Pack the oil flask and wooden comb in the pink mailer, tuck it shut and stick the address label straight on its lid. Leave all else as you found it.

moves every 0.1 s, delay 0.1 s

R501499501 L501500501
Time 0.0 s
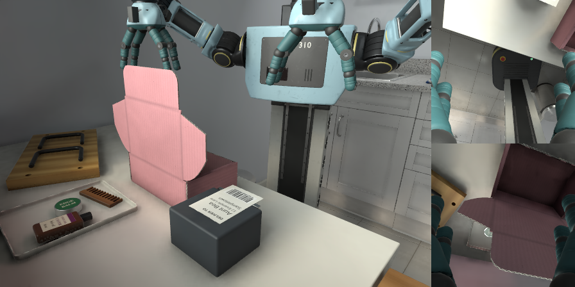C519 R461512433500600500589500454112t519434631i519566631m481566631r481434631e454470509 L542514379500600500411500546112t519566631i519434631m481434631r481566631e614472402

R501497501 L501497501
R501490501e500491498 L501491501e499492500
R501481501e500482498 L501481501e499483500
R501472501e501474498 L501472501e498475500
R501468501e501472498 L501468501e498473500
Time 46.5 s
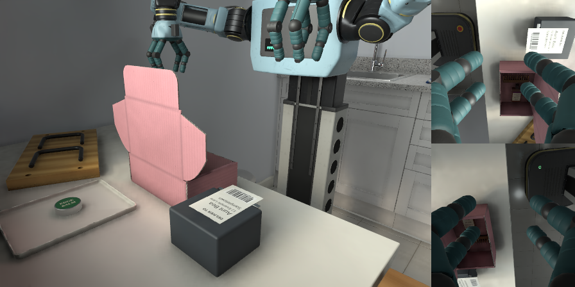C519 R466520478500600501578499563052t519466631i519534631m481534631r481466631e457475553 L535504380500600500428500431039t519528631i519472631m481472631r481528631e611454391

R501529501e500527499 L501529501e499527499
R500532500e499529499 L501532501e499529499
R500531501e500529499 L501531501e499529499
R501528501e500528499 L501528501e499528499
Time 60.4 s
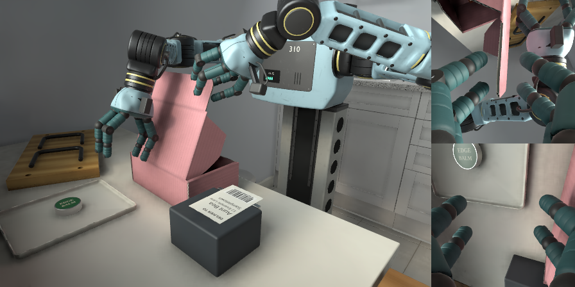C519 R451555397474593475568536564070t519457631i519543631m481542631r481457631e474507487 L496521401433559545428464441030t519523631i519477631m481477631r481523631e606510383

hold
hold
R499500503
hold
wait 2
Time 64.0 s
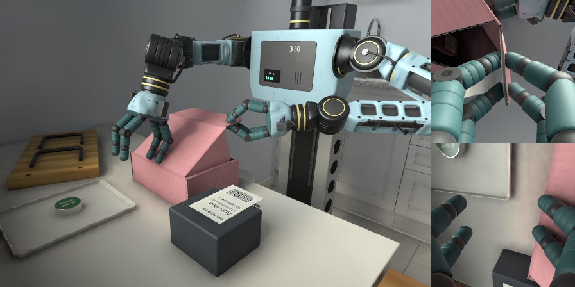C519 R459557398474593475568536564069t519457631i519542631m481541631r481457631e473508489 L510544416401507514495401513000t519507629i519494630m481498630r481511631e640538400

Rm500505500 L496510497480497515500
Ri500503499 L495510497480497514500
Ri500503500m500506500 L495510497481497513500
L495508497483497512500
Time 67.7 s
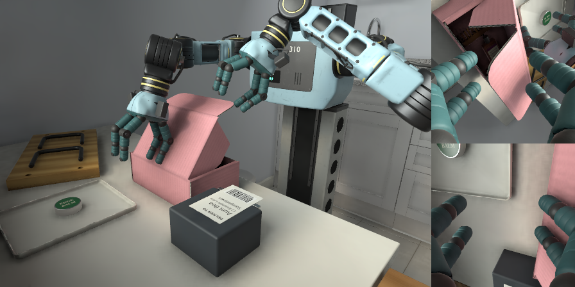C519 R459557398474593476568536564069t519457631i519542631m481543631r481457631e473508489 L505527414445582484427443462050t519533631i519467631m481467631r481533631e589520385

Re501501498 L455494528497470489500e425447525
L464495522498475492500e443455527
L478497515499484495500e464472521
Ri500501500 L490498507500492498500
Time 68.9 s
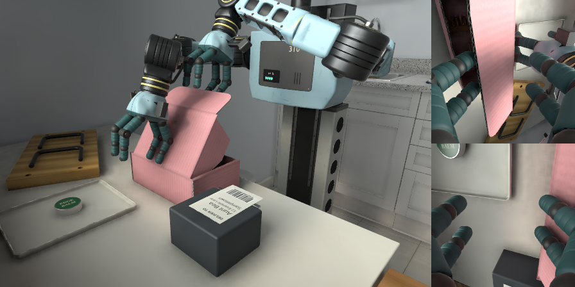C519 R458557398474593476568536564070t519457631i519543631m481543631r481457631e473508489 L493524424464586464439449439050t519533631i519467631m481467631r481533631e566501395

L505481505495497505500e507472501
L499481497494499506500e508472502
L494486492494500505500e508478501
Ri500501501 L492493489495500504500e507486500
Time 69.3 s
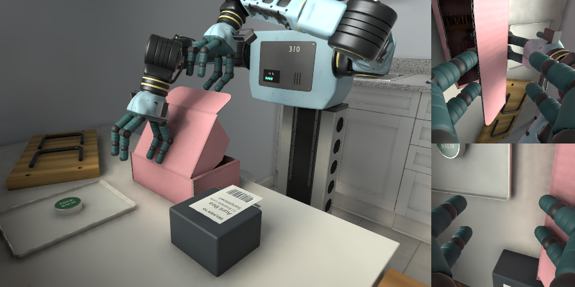C519 R459557398474593475568536564070t519457631i519543631m481543631r481457631e473508489 L494518424459581458444441442050t519533631i519467631m481467631r481533631e569492395

L494498492497500503500
hold
hold
Ri500499499
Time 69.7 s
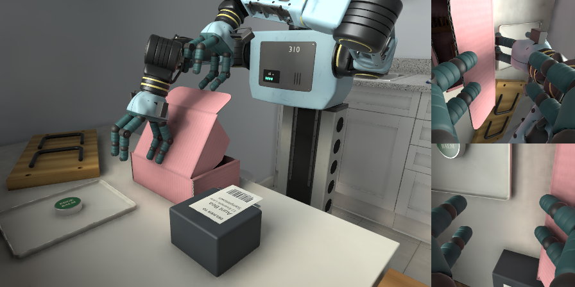C519 R459557398474593475568536564070t519457631i519543632m481543631r481457631e473508489 L492518422457579456446438443050t519533631i519467631m481467631r481533631e570490395

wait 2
L499505499
L497510497
L499514499500500499500
L501515502501500498500
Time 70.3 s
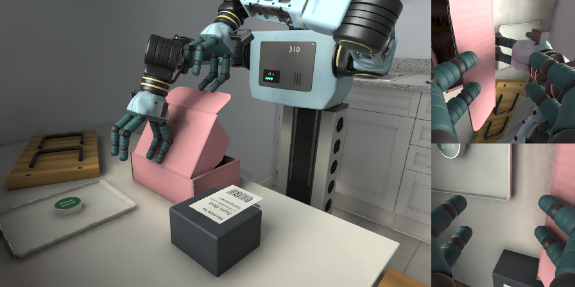C519 R458557398474593475568536564069t519457631i519542631m481543631r481457631e473508489 L491520421457579456446438443050t519533631i519467631m481467631r481533631e570492395

R502499502 L504517505502500498500
L506520507502500498500
R502500503 L507524507i500499500
R502501503 L507527507m500499500
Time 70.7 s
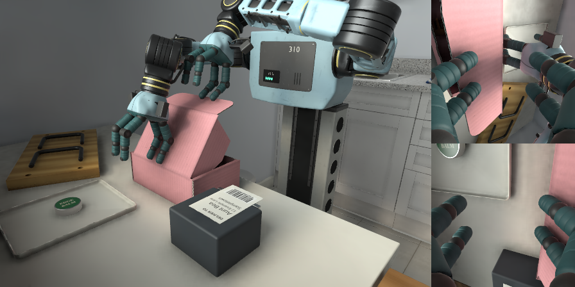C519 R459557399474593475568536564070t519457631i519543631m481543631r481457631e473508489 L492526422459580457444441442049t519533631i519468631m481468631r481533631e569495394

L505529506
R502500502 L504528504
L502526502
L500523500
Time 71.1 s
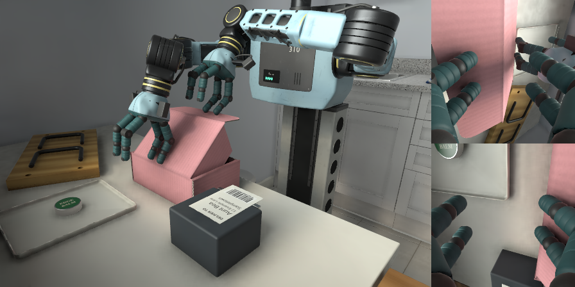C519 R459557399474593475568536564070t519457631i519543631m481543631r481457631e472508489 L494536424459581457444441442050t519533631i519467631m481467631r481533631e569499393

R501499501 L499520499499500501500
L498517498
R501499502i500501500 L498514497498500502500
Ri500502500 L497512497498500502500
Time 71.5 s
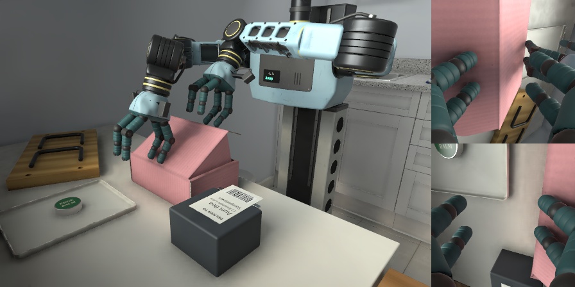C519 R459557399474593475568536564068t519457631i519541631m481542631r481457631e472508490 L494542424459580457444440442050t519533631i519467631m481466631r481533631e569502393

R501500502
R501500501i500503501m500502501
Ri500504501 L499501499m500502500
Rm500503501 Lm500503500
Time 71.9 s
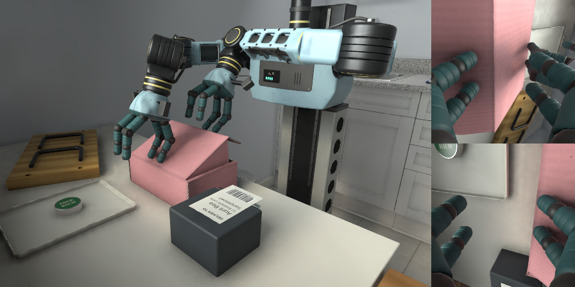C519 R460557399474593475568536564068t519457631i519541631m481541631r481457631e472508490 L493545423458579456445439443050t519533631i519467631m481465631r481533631e569503392

Ri500505500
Lm500504500
Rm500504500 L500498499
Ri500506499 L500493500499502500500m500505500
L501487500
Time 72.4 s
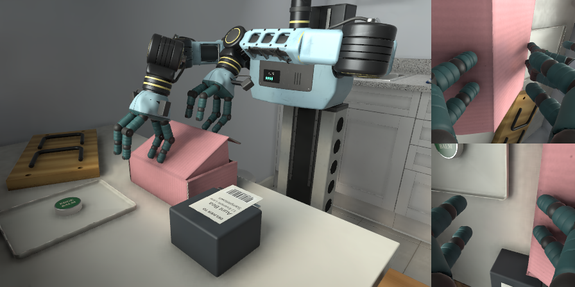C519 R459556399474593475568536564068t519457631i519541632m481542632r481457631e472508490 L493544423457579456445439443050t519533631i519467631m481467631r481533631e570502392

R500500500i500506499m500504499 L502481502500502500500
Ri500506499 L504478504m500499500
R501499500m500504499 L506476507
R501499501 L508481509501500499500m500498500
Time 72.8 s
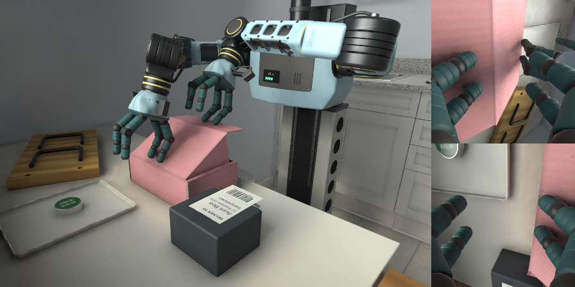C519 R459556399474593476568536564070t519457631i519543631m481543631r481457631e472508489 L494538424457579457444439444050t519533631i519467631m481468631r481533631e570499392

L508486509
L507492507
Ri500504500m500502500
L502498502500500499500
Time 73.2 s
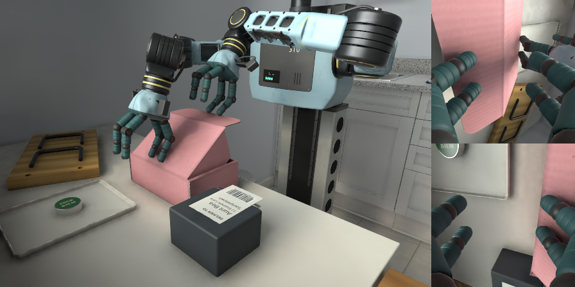C519 R459556399474593475568536564071t519457631i519544630m481545631r481457631e472508489 L496534426457580458443440444050t519533631i519467631m481468631r481533631e570498393

Ri500504501m500501501
hold
Ri500503501m500500501
L501500502t500504500i500496500m500495500r500504500
L503500504500500501500
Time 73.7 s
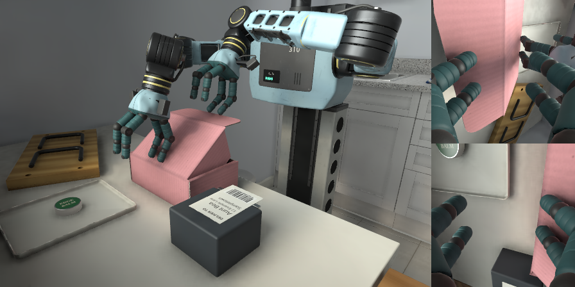C519 R459556399474593476568536564071t519457631i519544631m481544632r481457631e472508489 L496534426458580458443440444050t519533631i519467631m481467631r481533631e570498393

Ri500503500 L505501506i500497500m500496500
Rm500500499 L506506506499499502500
Rm500499499 L505511505
R501501501 L504519505
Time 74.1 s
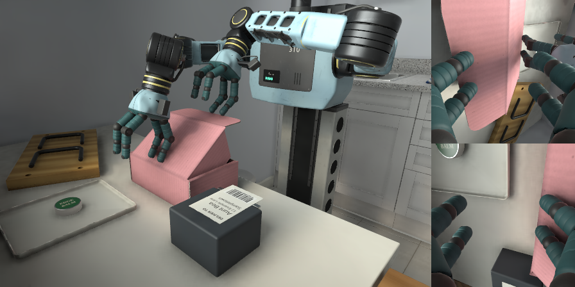C519 R459556399474593476568536564070t519457631i519544632m481544631r481457631e472508489 L498535427457579457444439444057t519536631i519464631m481463631r481537631e570498393

R501502501 L503523504499500501500
Ri500503499 L501524502i500499500
L500523500499500501500e500507499
Ri500503499 L498521498499500501500
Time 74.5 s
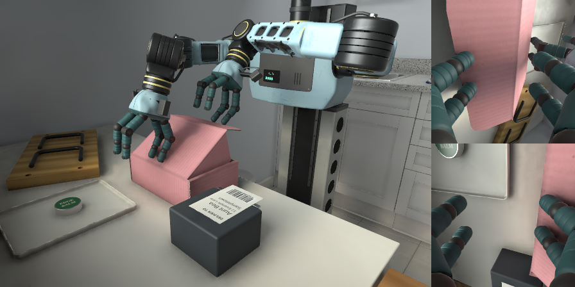C519 R459556399474593476568536564070t519457631i519543631m481543631r481457631e472508489 L498542428456579456445438444057t519537631i519464631m481463631r481537631e570502393

L497519496i500499500
L495516495
Ri500502500 L493513493
L491508491
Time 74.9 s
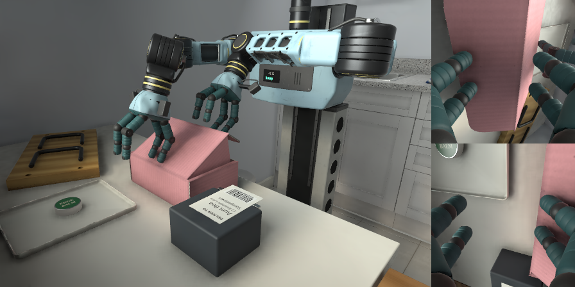C519 R459556399474593476568536564070t519457631i519544631m481543631r481457631e472508489 L497548427456578456445437445059t519537631i519462631m481463631r481537631e570503392

L490504490501500500500
L490501489501500499500
L490499489502500498500i500502500m500502500
R500499501i500504501 L490498489503500497500
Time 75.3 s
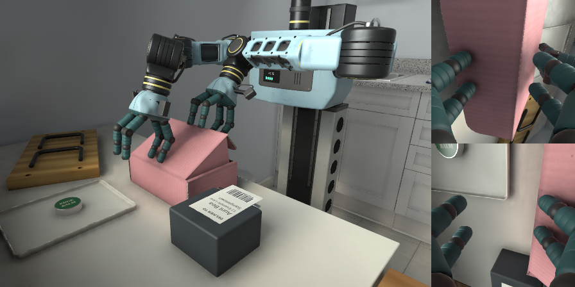C519 R459556399474593475568536564068t519457631i519542631m481542631r481457631e472508489 L494550424457579457444439444060t519537631i519461631m481460631r481537631e570504392

Rm500502501 L490497490503500498500i500503500m500505500
Ri500506501m500503501 L492497493502500499500
Ri500507500 Li500504500m500507500
Rm500505500 L498499499500500500500
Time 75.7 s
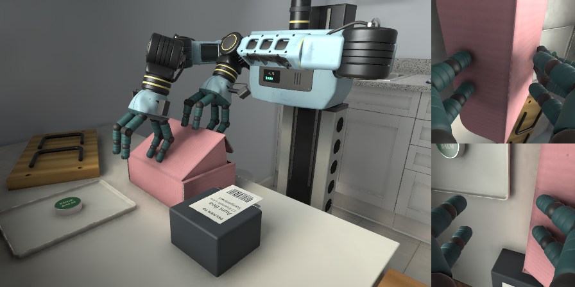C519 R459556399474593475568536564067t519457631i519540632m481540631r481457631e472508489 L491549421459582460442443442059t519537631i519461631m481459631r481537631e570504392

Ri500508499 Li500505500m500508500
Ri500509499m500506500
Lm500508500
Ri500509499m500507500
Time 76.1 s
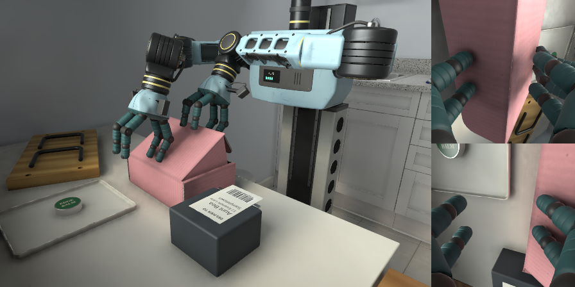C519 R459556399474593475568536564068t519457631i519541631m481540631r481457631e472508489 L491549421460582460442443442057t519537631i519463631m481461631r481537631e570504392

Ri500510499 Lm500507500
Rm500508499
Ri500510499 Li500502500
Ri500511499m500508499 Lt500497500i500505500m500508500r500496500
